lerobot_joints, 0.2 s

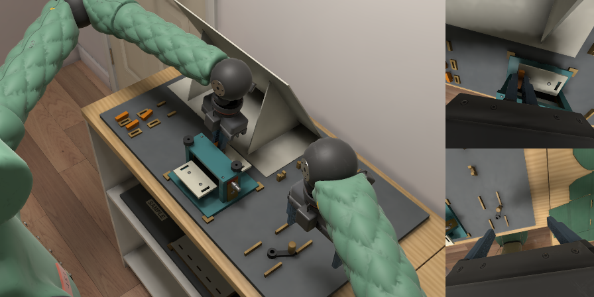R joints 114 60 -96 129 -72 94 -114, 573 -242 171, 0 0 -100, 4 -100 0, 109. L joints 99 43 -90 122 100 -100 81, 616 133 88, -7 14 -99, 4 -99 -14, 10. Torso joints 490. Camera 109 -620 1033, 39 56 -73, 82 -57 -1
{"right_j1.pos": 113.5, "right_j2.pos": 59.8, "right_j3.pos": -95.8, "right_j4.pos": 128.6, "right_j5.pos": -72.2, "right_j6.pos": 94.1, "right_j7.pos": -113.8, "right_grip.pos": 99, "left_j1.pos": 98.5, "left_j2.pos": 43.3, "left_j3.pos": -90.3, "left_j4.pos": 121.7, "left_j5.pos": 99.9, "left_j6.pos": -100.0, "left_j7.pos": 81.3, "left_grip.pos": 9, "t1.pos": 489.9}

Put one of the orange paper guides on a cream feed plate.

{"right_j1.pos": 113.5, "right_j2.pos": 59.8, "right_j3.pos": -95.8, "right_j4.pos": 128.6, "right_j5.pos": -72.2, "right_j6.pos": 94.1, "right_j7.pos": -113.8, "right_grip.pos": 99, "left_j1.pos": 98.4, "left_j2.pos": 43.2, "left_j3.pos": -90.3, "left_j4.pos": 121.7, "left_j5.pos": 99.7, "left_j6.pos": -99.9, "left_j7.pos": 81.4, "left_grip.pos": 0, "t1.pos": 489.9}
